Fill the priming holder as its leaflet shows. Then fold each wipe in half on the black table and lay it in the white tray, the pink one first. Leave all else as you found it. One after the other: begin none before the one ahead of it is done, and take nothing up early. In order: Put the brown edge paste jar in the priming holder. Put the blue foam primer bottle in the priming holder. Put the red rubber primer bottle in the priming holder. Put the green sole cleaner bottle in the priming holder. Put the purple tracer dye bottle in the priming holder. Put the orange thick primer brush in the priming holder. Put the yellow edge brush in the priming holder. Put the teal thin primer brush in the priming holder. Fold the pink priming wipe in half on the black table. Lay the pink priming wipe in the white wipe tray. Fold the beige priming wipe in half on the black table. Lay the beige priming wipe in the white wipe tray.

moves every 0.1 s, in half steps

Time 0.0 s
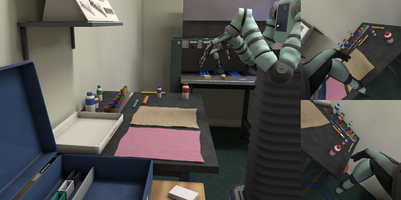C515 R587559645500600500401500516080t513490603i518589604m503590605e662556674 L578538573500600500599500484081t513510603i518411604m503410605e630546525

R503498501 L503496501
B502500503
B506500511
B511501521
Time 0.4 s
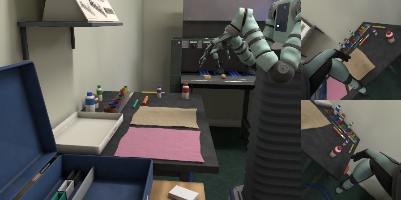C515 R585558643500600500401500514080t513490603i518589604m503590605e660556674 L578538570500600500599500486081t513510603i518411604m503410605e630546525

B516502532
B522502542
B527502551
L496500500 B531503558
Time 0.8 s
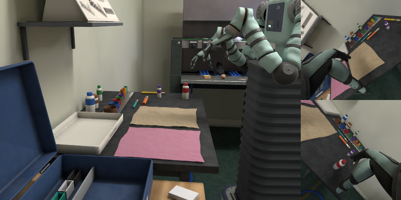C515 R570559630500600500400500500080t513490603i518589604m503590605e643556671 L574538557500600500600500500081t513510603i518411604m503410605e632546520

B534504564
B537504570
B539505574
B540505576
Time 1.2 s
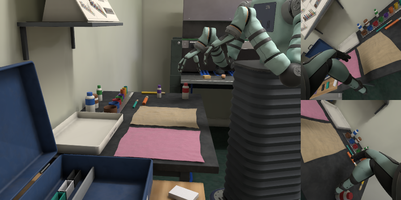C515 R553559609500600500402500481080t513490603i518589604m503590605e614556662 L570538538500600500598500519081t513510603i518411604m503410605e635546511

B540505577
B539505577
B538505574
B537505570
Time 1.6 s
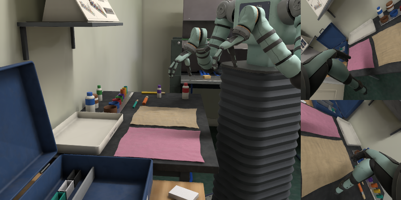C515 R537559574500600500410500456080t513490603i518589604m503590605e585556644 L573538511500600500590500544081t513510603i518411604m503410605e642546503

B534504565
B531503558
B527503551
B522502542
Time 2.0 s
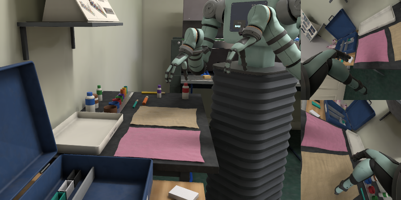C515 R533559550500600500419500441080t513490603i518589604m503590605e567556626 L578538493500600500581500559081t513510603i518411604m503410605e648546498

B518501534
B512501522
B506501511
hold
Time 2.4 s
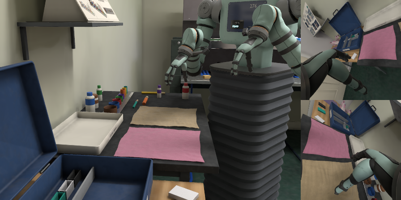C515 R531559541500600501423501436080t513490603i518589604m503590605e560556618 L580538487500600500577499564081t513510603i518411604m503410605e650546496

hold
hold
hold
hold
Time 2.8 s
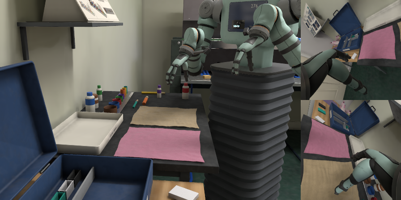C515 R532559542500600500423500436080t513490603i518589604m503590605e560556618 L581538488500600500577500564081t513510603i518411604m503410605e650546496

hold
hold
hold
hold
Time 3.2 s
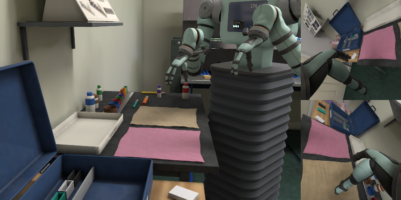C515 R532559542500600500423500436080t513490603i518589604m503590605e560556618 L581538488500600500577500564081t513510603i518411604m503410605e650546496

hold
R479496512t500505501i500495501m500494500e473494513
R456494524501498502500t500510501i500490501m500489500e447488528
R433496535504496503500t500509502i500494501m500496500
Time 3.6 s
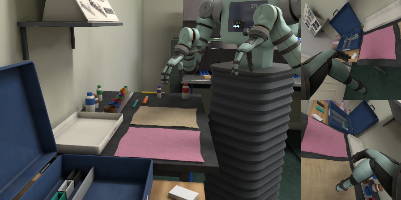C515 R525558545499600501424500436072t513497605i518581606m503582605e554555621 L581538488500600500577500564081t513510603i518411604m503410605e650546496

R417498545504494505500t500502500i500499500m500499500
R410500548504494505500t500501500i500499500m500499500
R408502549505494506500t500511501i500492501m500494500
R410504548504492509500t500501500i500499500m500498500
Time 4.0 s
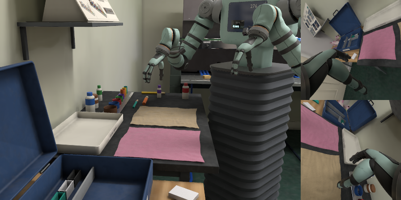C515 R505559556495600505427500432062t513503605i518577606m503579605e543550631 L581538488500600500577500564081t513510603i518411604m503410605e650546496

R409506547506490508500t500503500i500498500m500499500
R409508547506490508500t500512500i500492500m500495500
R409508547506492508500t500500499i500501500m500498500
R409510547506492508500t500495499i500503499m500501500
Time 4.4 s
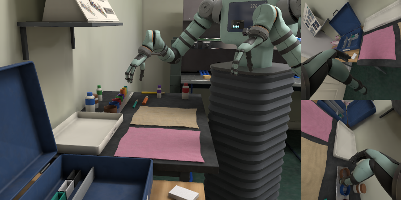C515 R484562566489599509432500427056t513507605i518575606m504577605e534543642 L581538488500600500577500564081t513510603i518411604m503410605e650546496

R410512544506492508500i500505499m500502500
R410514544506492508500
R410516544506492508500
R412516543506492508500
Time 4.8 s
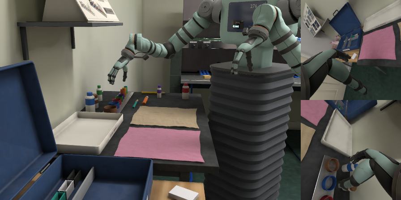C515 R463566576483598513437500422065t513500604i518578605m503578605e527536647 L581538488500600500577500564081t513510603i518411604m503410605e650546496

R412518543505492506500
R412524543503494505500
R413528540503496505500
R417532536
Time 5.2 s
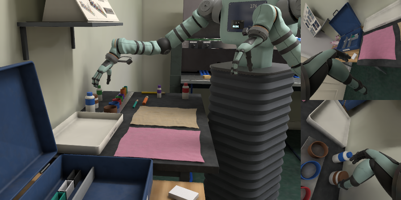C515 R442572585480597515440500420065t513500604i518579605m503578605e521530645 L580538488500600500577500564081t513510603i518411604m503410605e650546496

R425536533
R444534523
R470530510
R490516503
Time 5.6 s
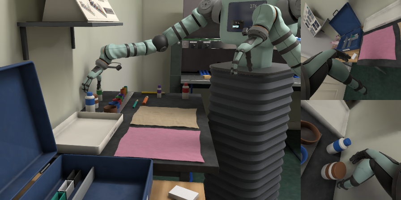C515 R431579590480597515440500420065t513500604i518579605m503578605e517526637 L580538488500600500577500564081t513510603i518411604m503410605e650546496

R500502500
hold
hold
hold
hold
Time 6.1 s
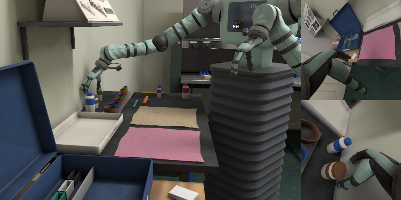C515 R431580590479597515440500420065t513500604i518579605m503578605e516526636 L581538488500600500577500564081t513510603i518411604m503410605e650546496

R504496498
R505494497
R504494500
hold
hold
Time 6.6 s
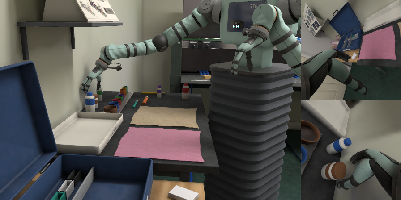C515 R431579590479597515440500420065t513500604i518579605m503578605e517526636 L580538488500600500577500564081t513510603i518411604m503410605e650546496

hold
R504512498t500505500i500495500m500495500
R505528497
R506532499t500502500i500499500m500499500
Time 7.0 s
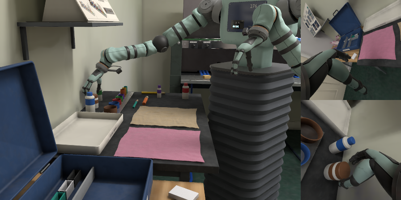C515 R432584589479597515440500420057t513504604i518574605m504574605e517526635 L580538488500600500577500564081t513510603i518411604m503410605e650546496

R504526500t500509500i500494500m500498500
R502514499t500501500i500499500m500499500
Rt500507500i500495500m500497500
R503496501t500498500i500501500m500499500
hold
